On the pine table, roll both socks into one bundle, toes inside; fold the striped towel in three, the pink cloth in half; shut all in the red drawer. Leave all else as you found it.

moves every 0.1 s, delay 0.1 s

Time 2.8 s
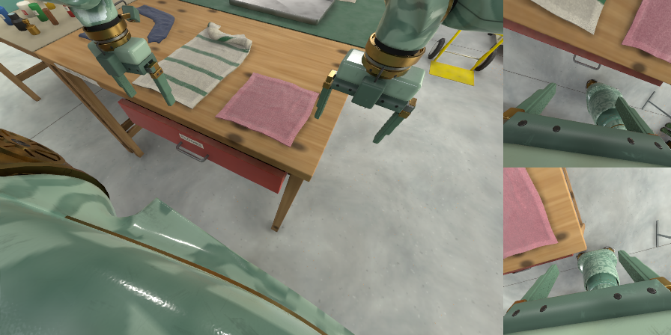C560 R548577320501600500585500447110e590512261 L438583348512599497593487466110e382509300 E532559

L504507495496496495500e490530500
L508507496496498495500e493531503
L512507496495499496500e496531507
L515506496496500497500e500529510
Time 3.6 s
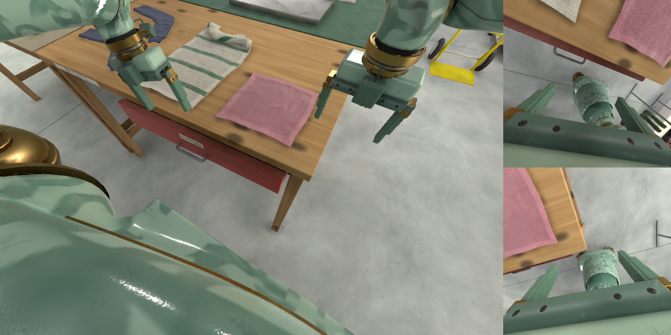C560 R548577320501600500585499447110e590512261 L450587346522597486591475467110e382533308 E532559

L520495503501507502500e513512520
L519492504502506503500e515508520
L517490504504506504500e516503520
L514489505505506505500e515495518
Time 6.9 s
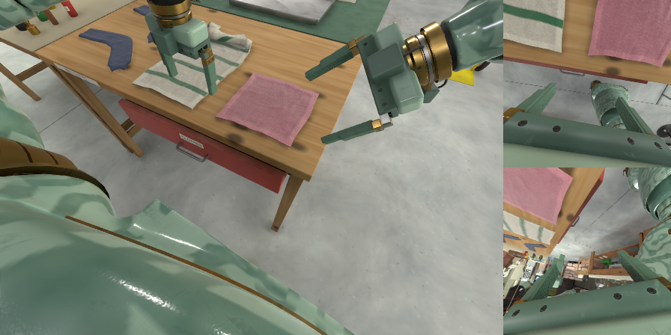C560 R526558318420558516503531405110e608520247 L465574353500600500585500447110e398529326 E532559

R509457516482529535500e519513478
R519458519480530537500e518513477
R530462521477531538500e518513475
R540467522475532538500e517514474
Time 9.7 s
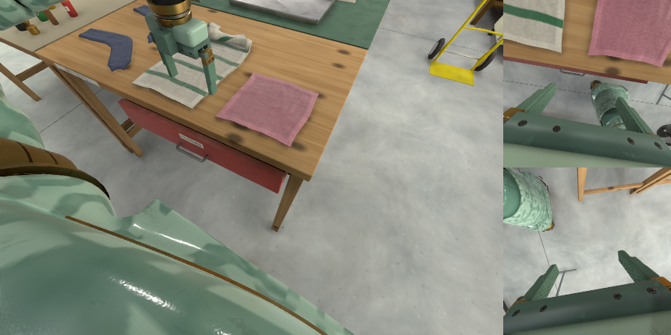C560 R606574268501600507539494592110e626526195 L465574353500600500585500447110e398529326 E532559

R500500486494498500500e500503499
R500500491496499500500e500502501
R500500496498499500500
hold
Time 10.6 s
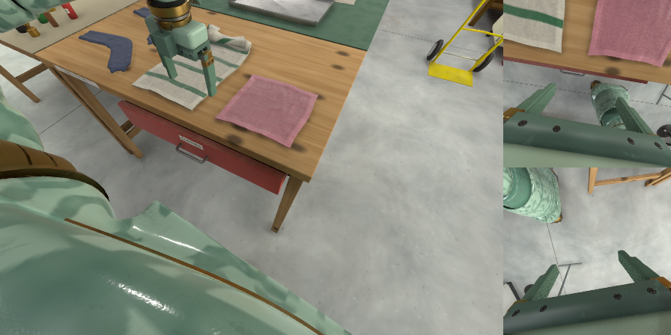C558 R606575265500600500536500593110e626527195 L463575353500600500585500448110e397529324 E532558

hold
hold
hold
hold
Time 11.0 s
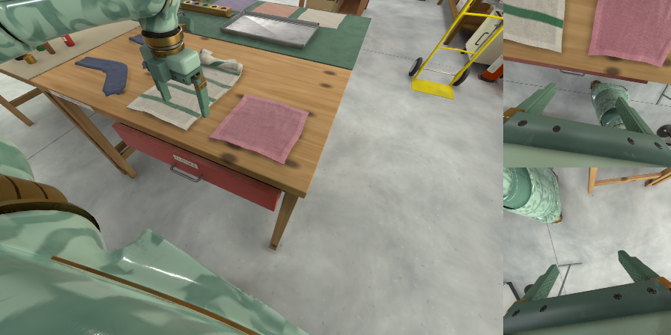C555 R605576268500600500533500594110e628528199 L459576350500600500587500450110e394530320 E530555

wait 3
B500501500
B501505500
B502510500
B503515501
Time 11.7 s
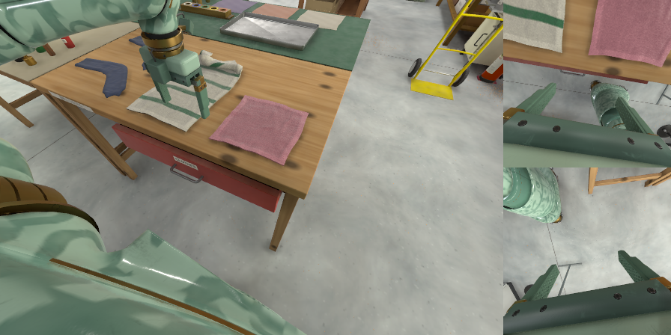C555 R605576268500600500533500594110e627528199 L459575351500600500587500450110e393530321 E530555

B503520501
B504525501
R499499500 B505529501
B506533502
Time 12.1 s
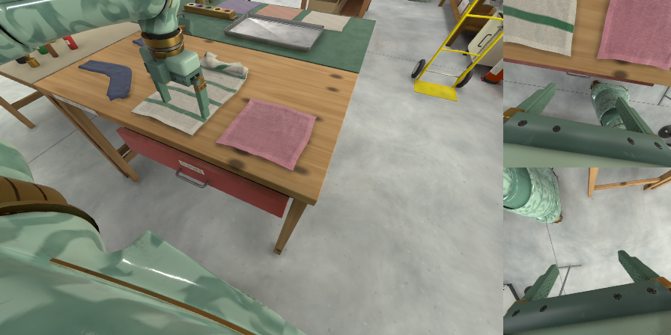C555 R605576268500600500533500594110e626528200 L459575351500600500587500450110e393530321 E530555

B507538502
B508542502
B508545502
B509549502
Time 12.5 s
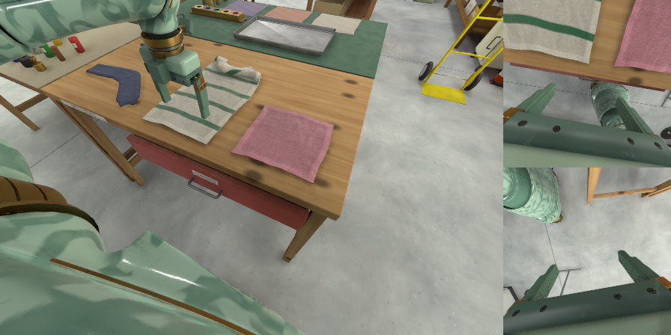C555 R605576268500600500533500594110e626528200 L459576350500600500587500450110e392530321 E530554

B510553502
B510556502
B510560502
B511562503
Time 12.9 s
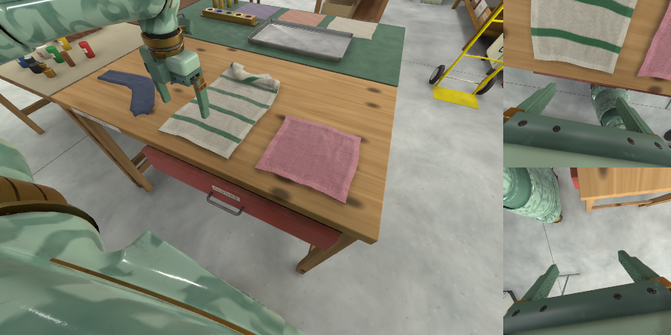C555 R605576268500600500533500594110e625528201 L459576350500600500587500450110e391530322 E530554

B512564503
B512566503
B512567503
B512569503
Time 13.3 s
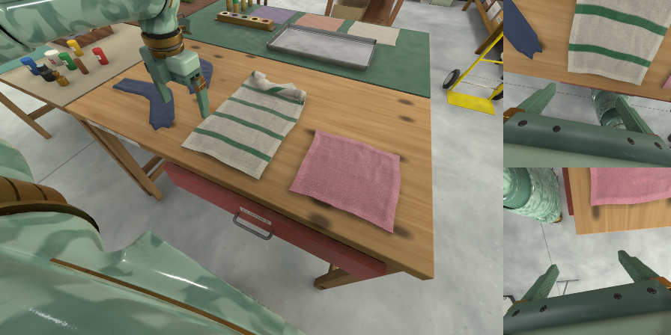C555 R605576268500600500533500594110e625528201 L459576350500600500587500450110e391530322 E530554

B512570503
B513571503
B513572503
B513572503
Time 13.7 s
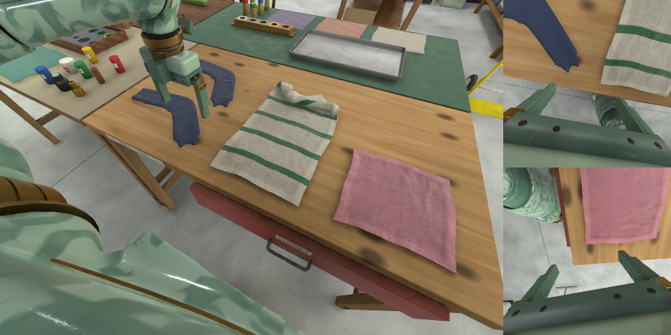C555 R605576268500600500533500594110e624528202 L459576350500600500587500450110e391530322 E530555

B513571503
B513570503
B512570503
B512568503
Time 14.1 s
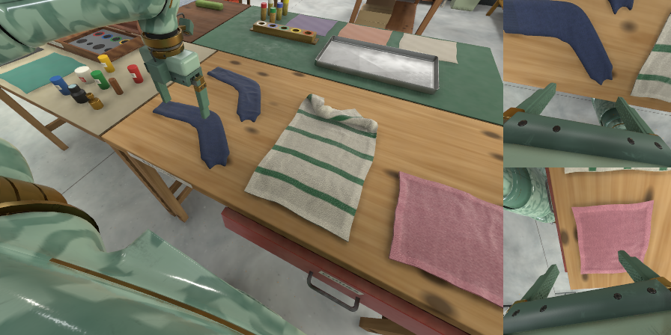C555 R605576268500600500533500594110e625528201 L459576350500600500587500450110e391530322 E530554

B512567503
B512565502
B511563502
B511560503
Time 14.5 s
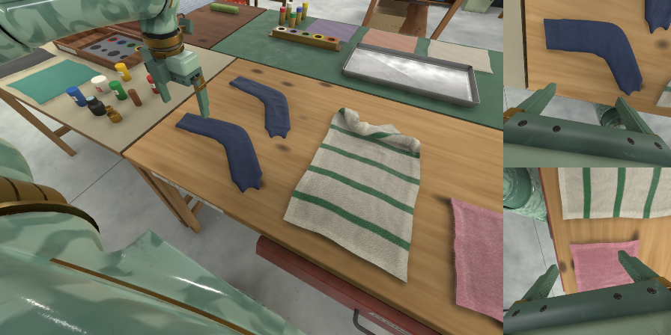C555 R605576268500600500533500594110e625528201 L459576350500600500587500450110e391530322 E530554

B510557503
B510554502
B509551502
B508547502
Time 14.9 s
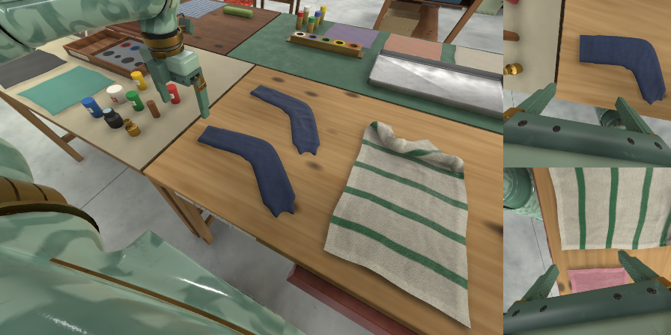C555 R605576268500600500533500594110e626528200 L460576350500600500587500450110e392530321 E530554

B508543502
B507539502
B506535501
B505531501
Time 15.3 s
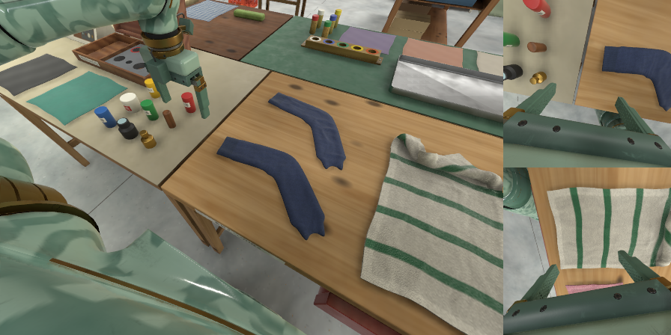C555 R605576268500600500533500594110e626528200 L460576350500600500587500450110e393530321 E530554

B505526501
B504521501
B503516501
B502512501
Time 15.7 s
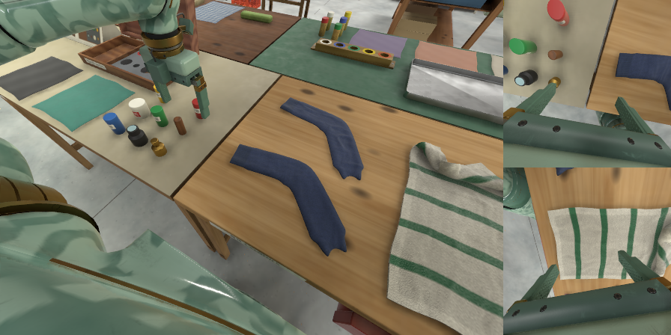C555 R605576268500600500533500594110e627528199 L460576350500600500587500450110e394530320 E530554

B501507500
hold
L501499499
hold
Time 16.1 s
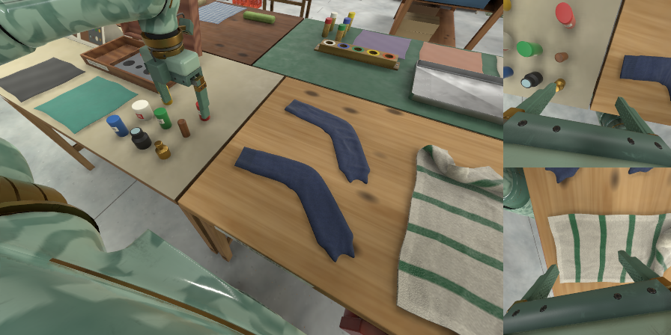C555 R605576268500600500533500594110e628528199 L459576350500600500587500450110e394530320 E530554

hold
hold
hold
hold
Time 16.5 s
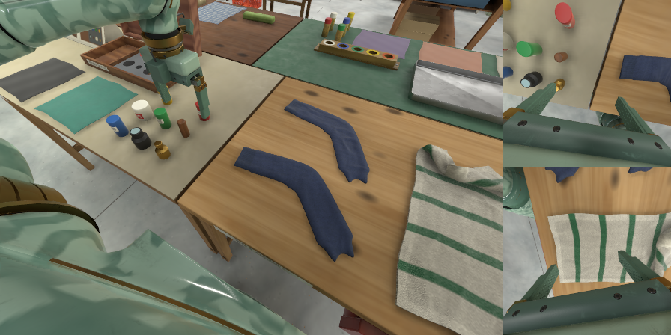C555 R605576268500600500533500594110e628528199 L460576350500600500587500450110e394530320 E530554

E496500
E476500
E446500
E417500
E404500
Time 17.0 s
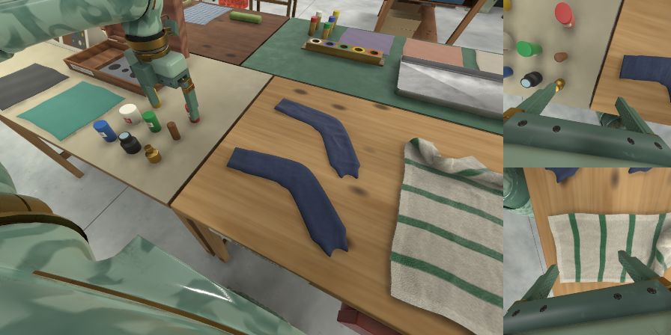C555 R600576282500600500520500598110e631528216 L444576344500600500593500463110e384530305 E522554

E410500
E437500
hold
hold
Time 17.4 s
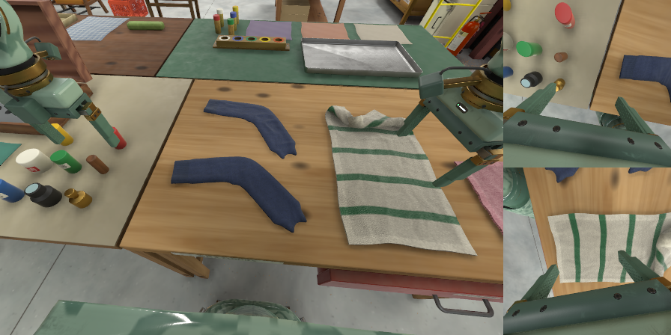C555 R576576314500600500485500599110e629528263 L409576318500600500600500497110e366530260 E502554

hold
hold
hold
hold
R493502504500499500496 L505502510502501500496
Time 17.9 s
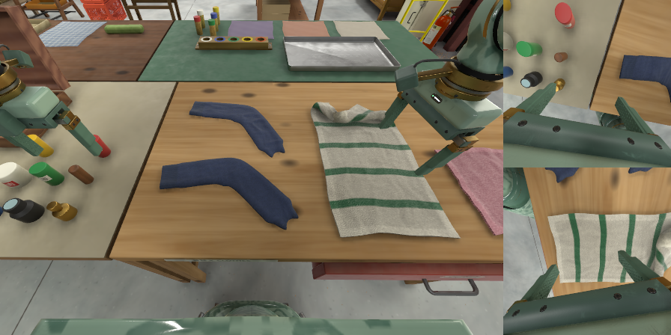C555 R574576316500600500482500598110e628528267 L407576316500600500600500500110e365530257 E500554

R484506510500498500488 L512506522505501500488
R475510517500497500500 L518510535507501500500
R469511520500496500491 L522512544509502499491
R466512521500495500500 L524513548511502499500
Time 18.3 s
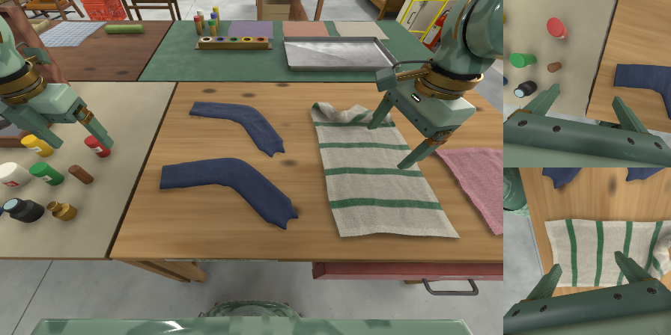C555 R566579321500600500479500598089e621528278 L413579327500600507600500498089e370531267 E500554

R466513522500495500492 L525512548511502499492
R466512522501496501500 L525512548511503499500
R465512522501496501492 L525512549511503499492
R465513522501495501500 L526512548512502499500
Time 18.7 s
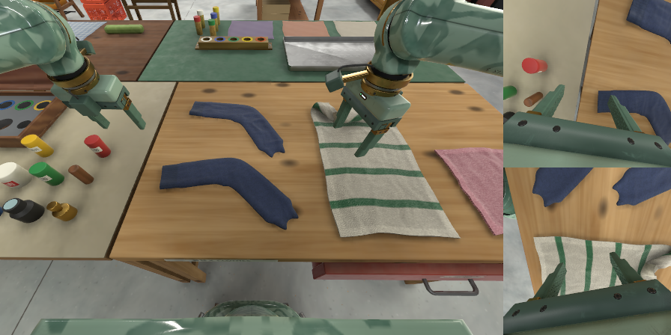C555 R551585331500600500472500596073e608530291 L424585348502598522600499494073e379534281 E500554

R466512522501495500492 L525512548512502499492
R466512522501495500500 L525512548511502500500
R465513523501496501491 L526511549511502500491e530510525
R466513522501496501500 L526511549512502499500e531511523
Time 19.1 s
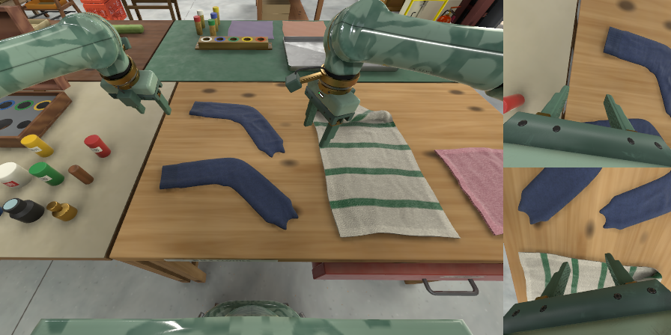C555 R536591341500600500465500594056e593535300 L435590370504593536600499492056e391539293 E500554

R466513522501495500492 L526511549512503499492e533513521
R465512522501495500500 L525511548511503499500
R467512522501496501496 L524510546511502499496
R473509517501497501500 L520508538510501500500
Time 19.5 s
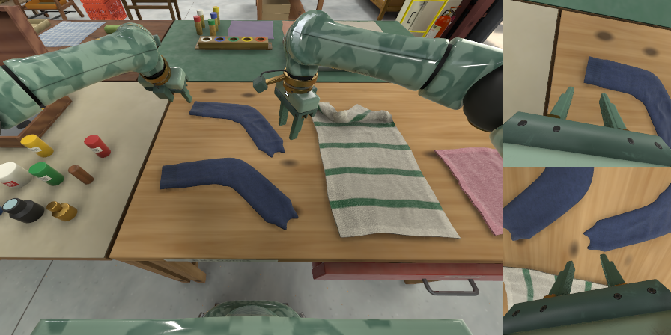C555 R521597351500600500458500591044e576539306 L446596391507586550599499488044e408545302 E500554

R481506512501497500500 L514505526507501500500
R490503506 L508501514504501500500
hold
R500499500
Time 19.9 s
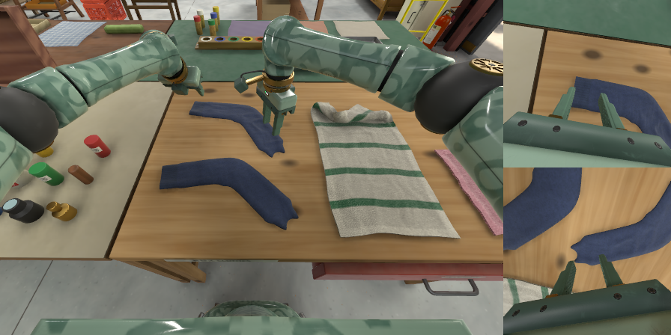C555 R514599355500600500455500590044e568541307 L452598401508582556599500486044e416547304 E500554

hold
hold
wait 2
L500498499
hold
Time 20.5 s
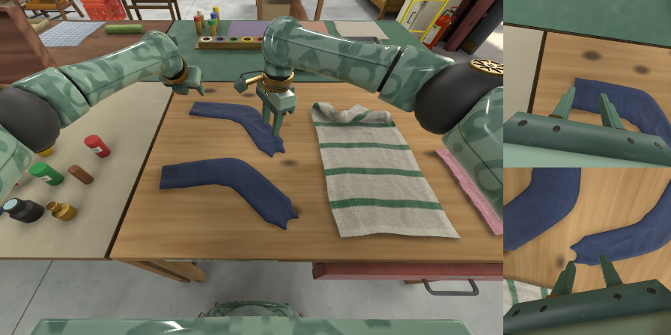C555 R514599355500600500456500590044e568541307 L451598401508582556599500486044e415547304 E500554

hold
hold
R501505500 L500506500
R502513502 L500513501
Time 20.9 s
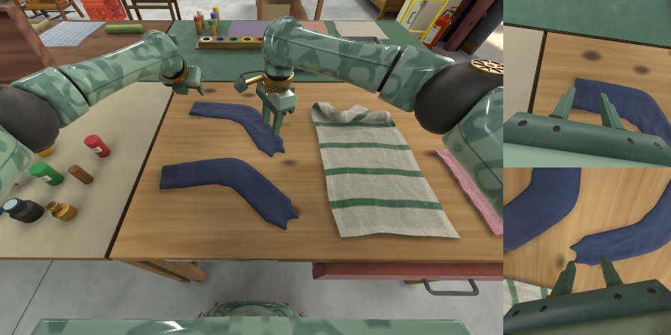C555 R514600355500600500456500590044e569542308 L451599401508582556599500486044e416548304 E500554

R503521503 L501521503
R504526504 L502526503501500500500
R504527504 L502527502
R503524503 L501524502
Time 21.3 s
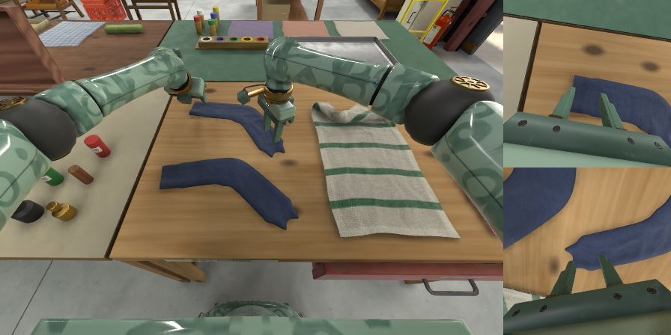C555 R515611357500600500455500590044e567548307 L452610402508582557599500486044e420554304 E500554

R501519501 L501518501
R500514500 L501513500
R500507499 L500506500
hold
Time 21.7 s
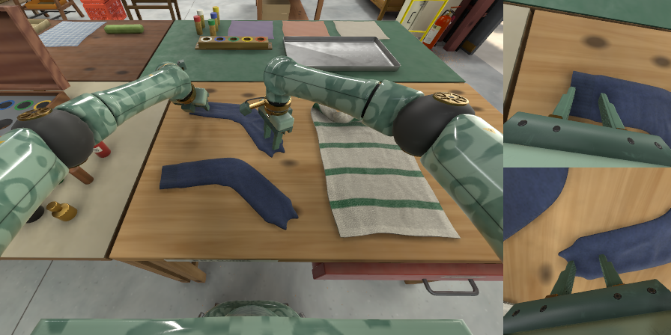C555 R516618358500600500455500589044e566552307 L452615403508582557599500486044e423557305 E500554

hold
R500501500
R500502500
R500502500
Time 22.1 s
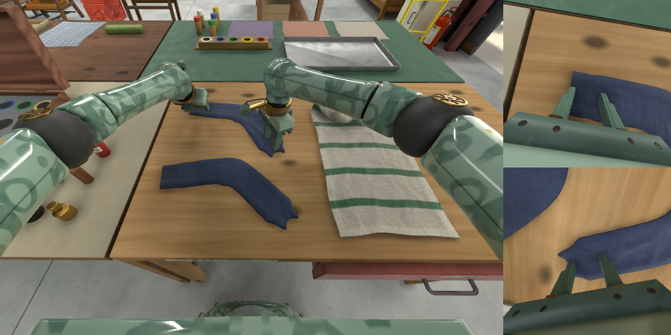C555 R516618358500600500455500590044e566552307 L452615403508582557599500486044e423557305 E500554

hold
hold
hold
R500501500
R500503500
